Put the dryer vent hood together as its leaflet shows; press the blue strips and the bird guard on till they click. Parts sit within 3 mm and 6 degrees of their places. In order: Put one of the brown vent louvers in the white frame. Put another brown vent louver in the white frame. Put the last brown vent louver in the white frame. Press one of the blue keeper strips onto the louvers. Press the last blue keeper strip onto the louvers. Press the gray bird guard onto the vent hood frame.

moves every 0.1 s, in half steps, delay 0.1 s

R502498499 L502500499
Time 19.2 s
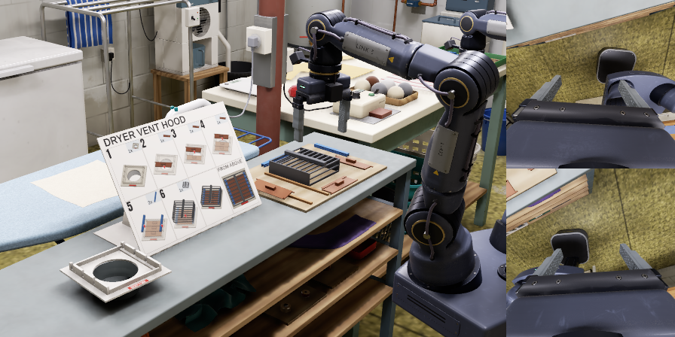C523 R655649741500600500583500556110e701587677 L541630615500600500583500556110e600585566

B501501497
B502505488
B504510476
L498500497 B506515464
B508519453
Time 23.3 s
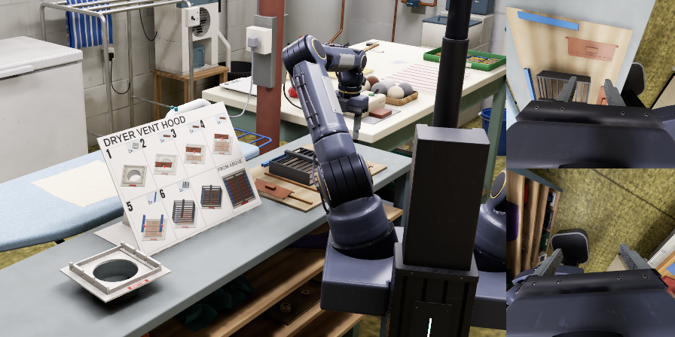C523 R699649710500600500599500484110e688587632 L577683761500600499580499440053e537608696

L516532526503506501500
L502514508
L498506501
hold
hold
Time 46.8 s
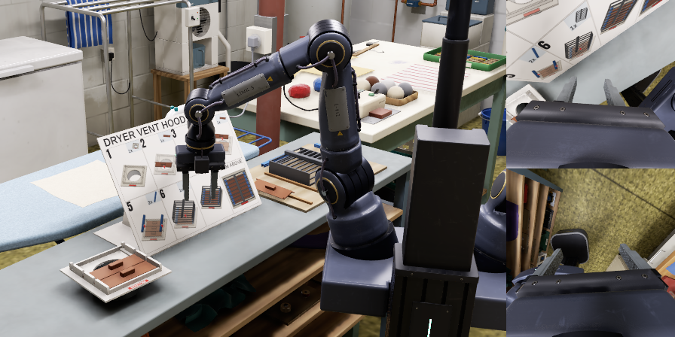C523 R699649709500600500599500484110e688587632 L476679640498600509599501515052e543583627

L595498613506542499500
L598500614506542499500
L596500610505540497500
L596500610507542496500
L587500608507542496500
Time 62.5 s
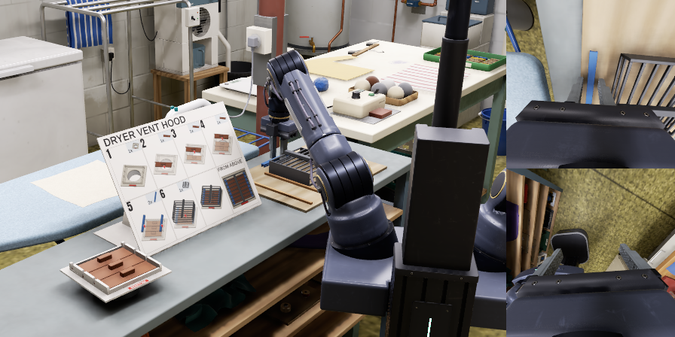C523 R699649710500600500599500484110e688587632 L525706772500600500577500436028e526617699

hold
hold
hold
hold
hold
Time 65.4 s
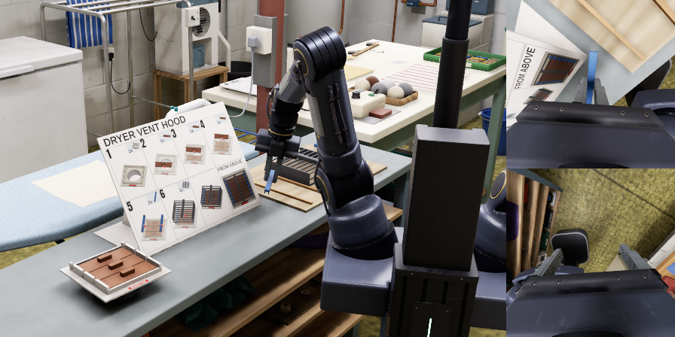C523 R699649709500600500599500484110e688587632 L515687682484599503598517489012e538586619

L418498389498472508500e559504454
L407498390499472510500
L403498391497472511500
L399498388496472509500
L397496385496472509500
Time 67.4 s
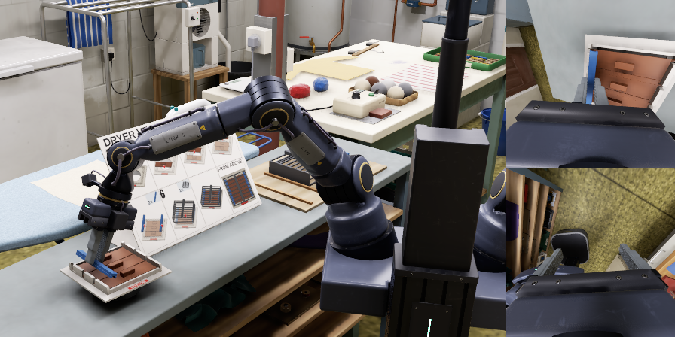C523 R699649709500600500599500484110e688587632 L421690576471591471564541565012e512608598

L493500493
L498498497
hold
hold
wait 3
L501496502
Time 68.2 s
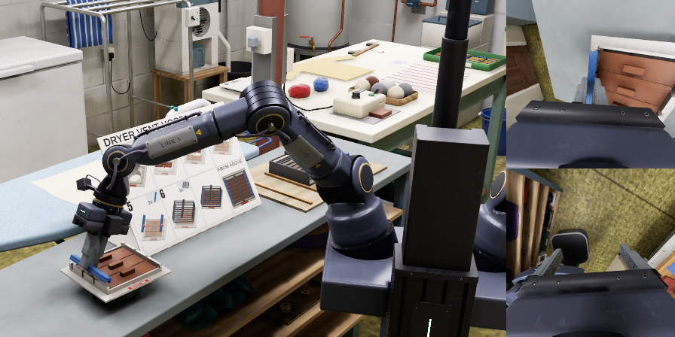C523 R699649709500600500599500484110e688587632 L420691574470591470563542565012e510610597

hold
hold
hold
L502500503
L501502506499498498500
L500506504
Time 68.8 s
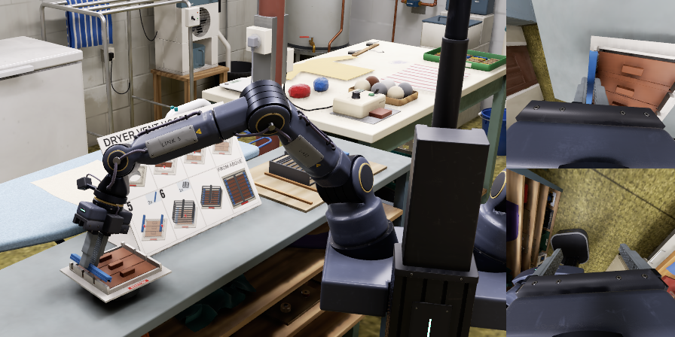C523 R699649709500600500599500484110e688587632 L420691575470591470563542565012e510610598

L501512502
L502512499
L502506499
L499502498
L497500495502500499500
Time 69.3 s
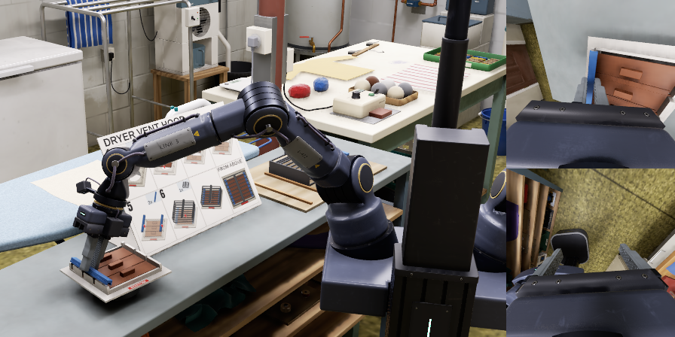C523 R699649709500600500599500484110e688587632 L420693575471591469563542566012e509611598

L496500493510500489500
L497500495522500479500
L495502496528500473500
L495504496528500473500
L496506498528500473500
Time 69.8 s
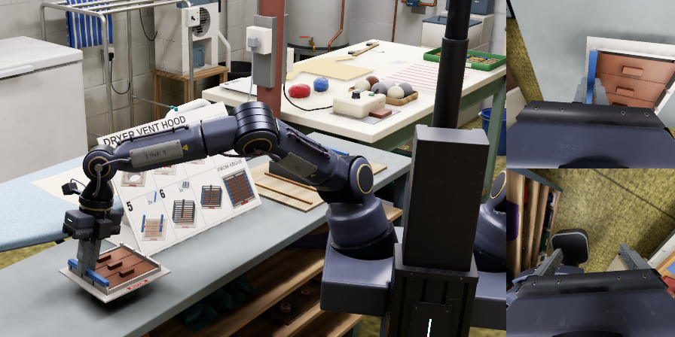C523 R699649709500600500599500484110e688587632 L418693574486598484568521571012e504620593

L499504498526500477500
L502504499517500485500
L503502501507500493500
hold
hold
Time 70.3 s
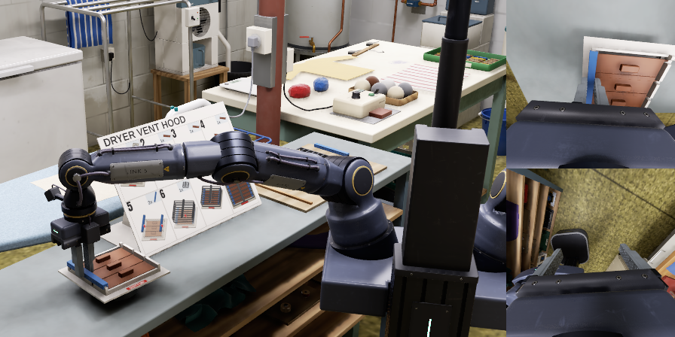C523 R699649709500600500599500484110e688587632 L418694574500600500569500572012e494635594

L502508499
L502514499
L503516501
L503520501
hold
L503516501
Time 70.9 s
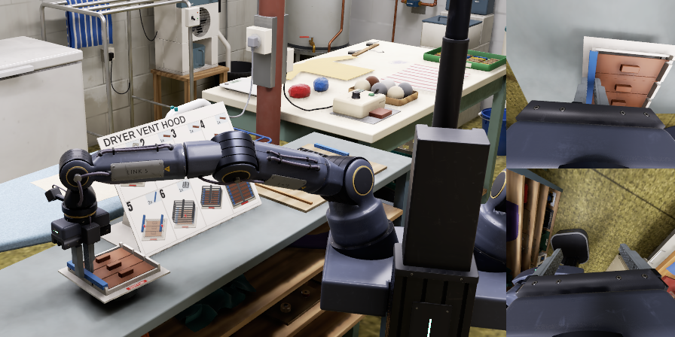C523 R699649709500600500599500484110e688587632 L418694574499600499569501572012e494635594

L503508501
L503496501
L503492501
L502488499
L502488499
L503492501
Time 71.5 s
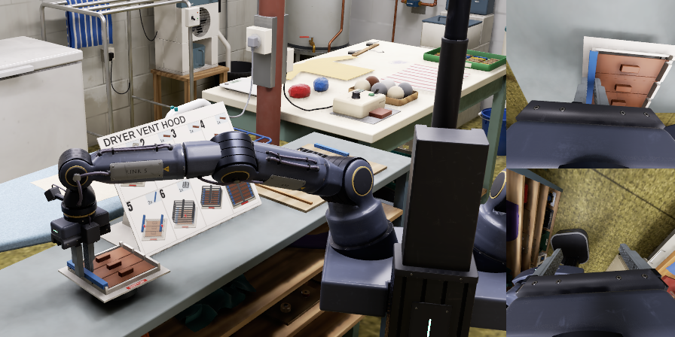C523 R699649709500600500599500484110e688587632 L418693574500600500569500572012e494635594

hold
hold
hold
L503502501
L503508501500500500516
hold
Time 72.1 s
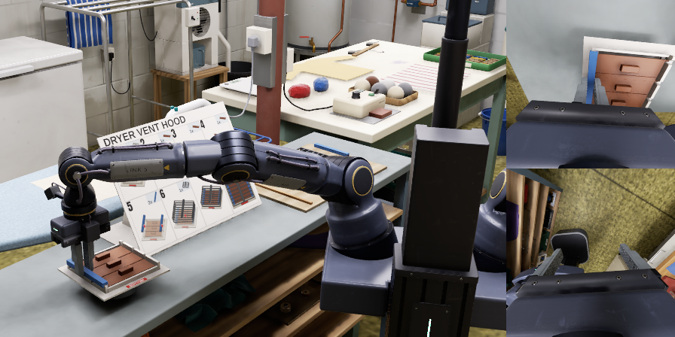C523 R699649709500600500599500484110e688587632 L418693574500600500569500572012e494635594

hold
hold
hold
hold
hold
L503488501
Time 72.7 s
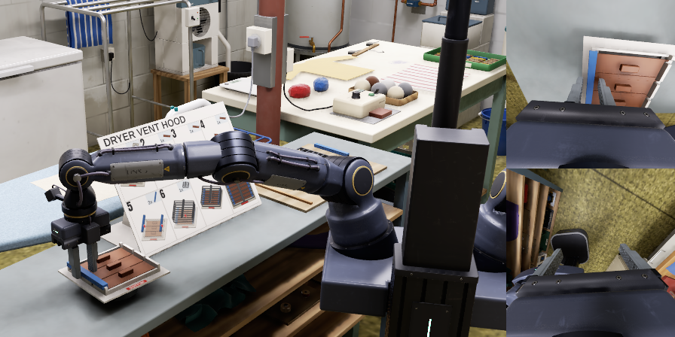C523 R699649709500600500599500484110e688587632 L418694574500600500569500572028e494635594

L505478504
L514470519
L527472540
L544480564
L559490586e560410510
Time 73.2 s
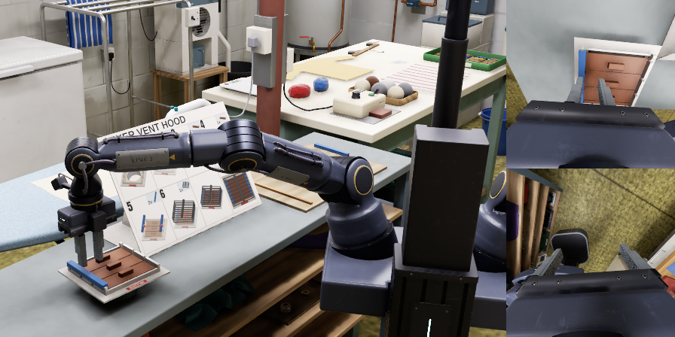C523 R699649709500600500599500484110e688587632 L422689579500600499569501572028e498629593

L574492602
L588492617502498499500
L593490621
L594490623
L592488619
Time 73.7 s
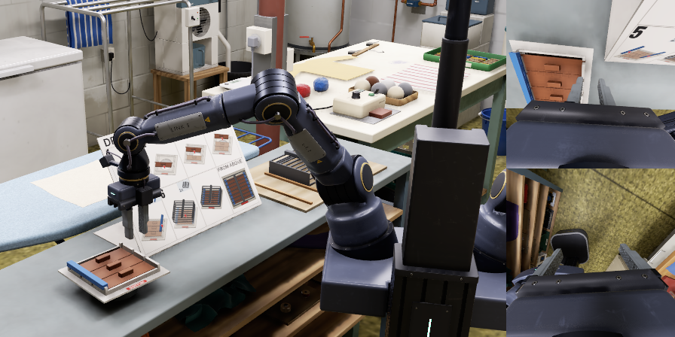C523 R699649709500600500599500484110e688587632 L443687608500600499569501573028e515604600

L593486621e561428592
L586488609e557440597
L577490598e552456581
L567492586502498499500e542478523
L574490593e536494471
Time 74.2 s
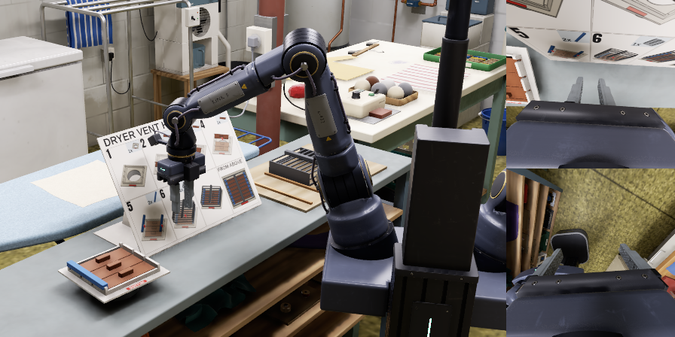C523 R699649710500600500599500484110e688587632 L465685636500600499568501573028e530588622

L586488609e533500459
L592488615e522500475
L594490618e509500492
L590492616e496500505
L591494618
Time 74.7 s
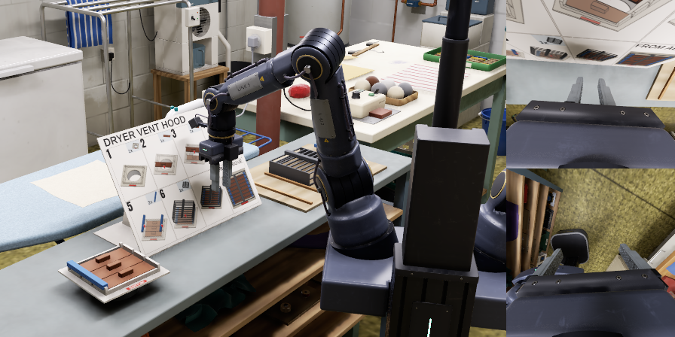C523 R699649709500600500599500484110e688587632 L488683664500600499568501574028e537587617

L588496617502498499500
L588498617
L587500618
L586500621
L585502624
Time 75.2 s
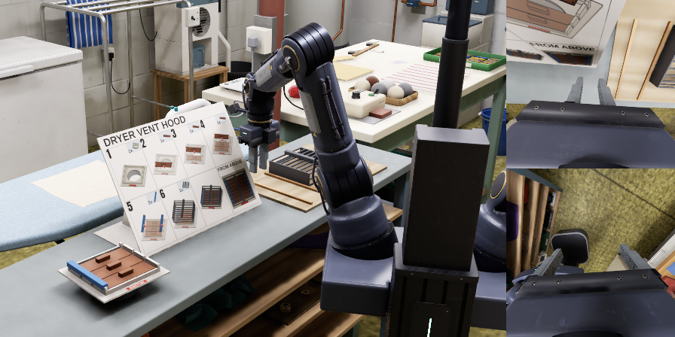C523 R699649710500600500599500484110e688587632 L511683694500600499567501574028e533586628

L586504625
L585506626
L584506629
L581508631502498499500
L580508634
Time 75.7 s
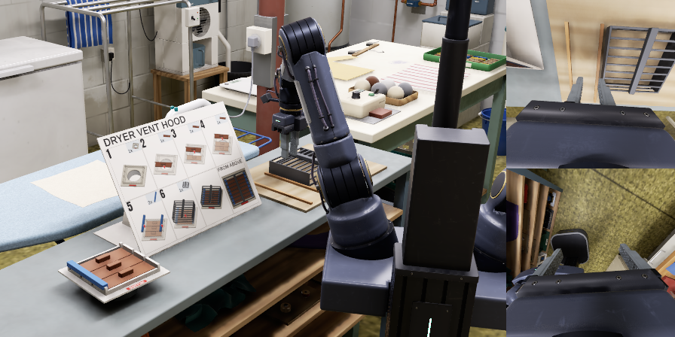C523 R699649710500600500599500484110e688587632 L533685727500600498567501574028e531588656

L576508636
L575506637
L572506637
L568504637
L560504628503500501500
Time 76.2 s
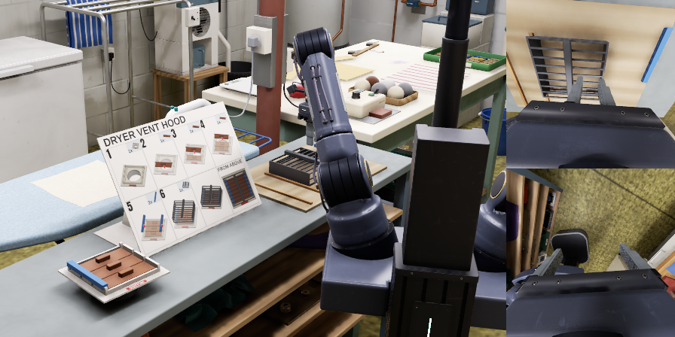C523 R699649710500600500599500484110e688587632 L553688762500600498566501575028e541599687

L553502620
L546502606
L537502587504500500500
L528504572
L520504556503500501500
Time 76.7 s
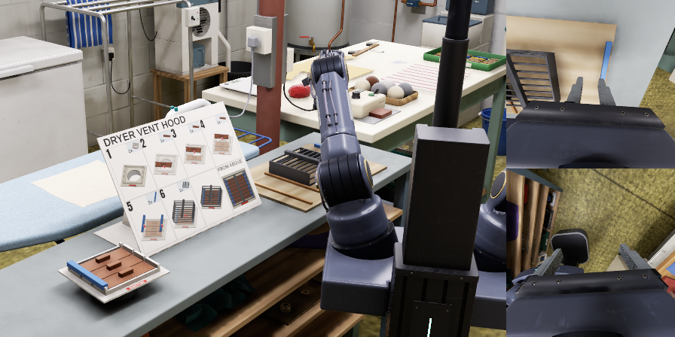C523 R699649710500600500599500484110e688587632 L565689789500600499565501576028e554621710

L513510537
L507512519
L502508508
hold
L501500497
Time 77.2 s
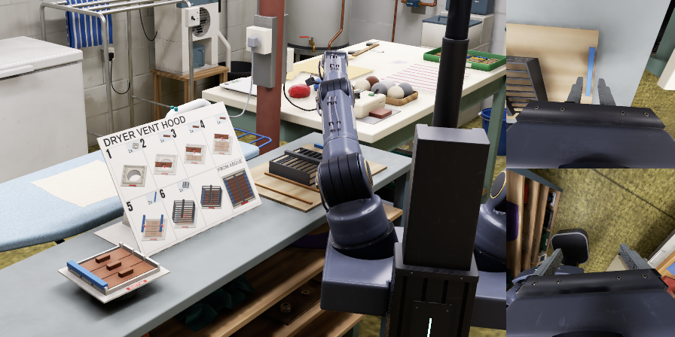C523 R699649710500600500599500484110e688587632 L568692796500600499565500576028e561638718

hold
hold
hold
hold
L498510497
L497526495
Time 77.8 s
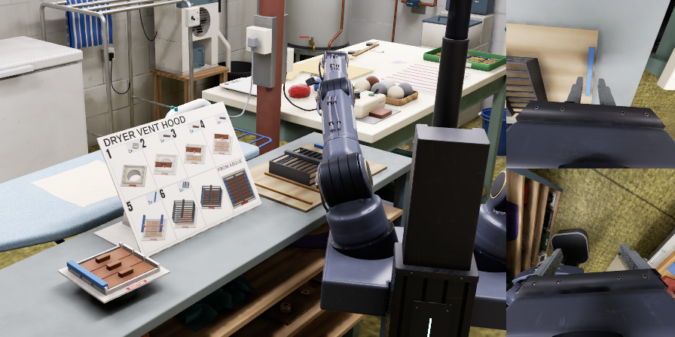C523 R699649710500600500599500484110e688587632 L568692796500600500565500576028e561638718

L497544495
L498552497502502499500
L498550497
L501540497
L501524497
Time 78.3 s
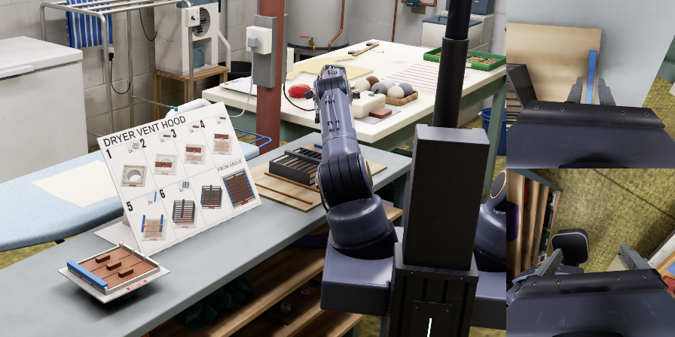C523 R699649710500600500599500484110e688587632 L567704796500600500566500575028e559637718

hold
L499500498
hold
L501500497500500500472
hold
hold
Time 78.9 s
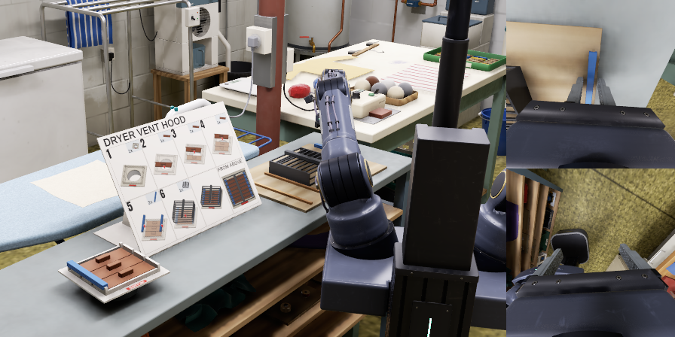C523 R699649710500600500599500484110e688587632 L567706796500600500566500575028e559638718

hold
hold
L498498497
hold
hold
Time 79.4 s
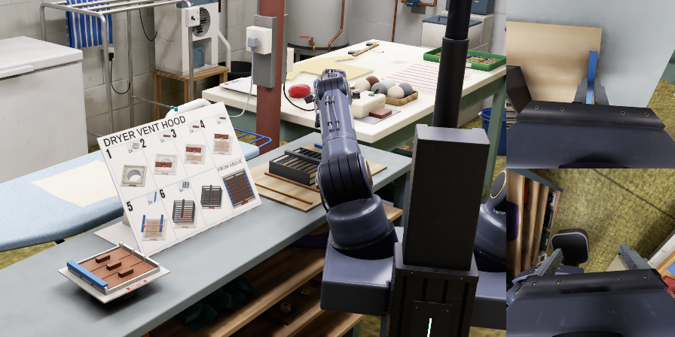C523 R699649710500600500599500484110e688587632 L567707796500600500566500575012e559638718

hold
hold
hold
L500500496
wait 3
L500484496
